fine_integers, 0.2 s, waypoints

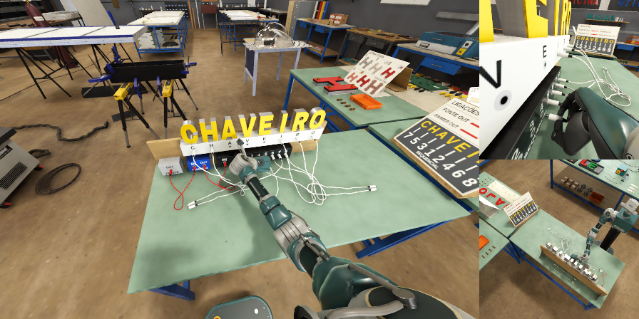R 670 -241 48, 54 -16 -83, -7 -99 15, 1, tips 17 34 106, 18 56 108, 7 45 64, -10 43 57, -21 41 52. Base. Head -11 46. Camera 133 -19 666, 68 -14 -72, -20 -98 0
66982,-24126,4798,28568,-307,8408,87,1682,3440,10624,1850,5585,10847,660,4470,6436,-993,4262,5724,-2133,4077,5220,0,0,0,-2001,7989

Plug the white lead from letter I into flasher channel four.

67454,-24137,4864,28563,-302,8409,0,1737,3858,10428,1940,5085,10553,659,4474,6454,-1000,4268,5706,-2088,4072,5232,3,-18,0,-1988,7992
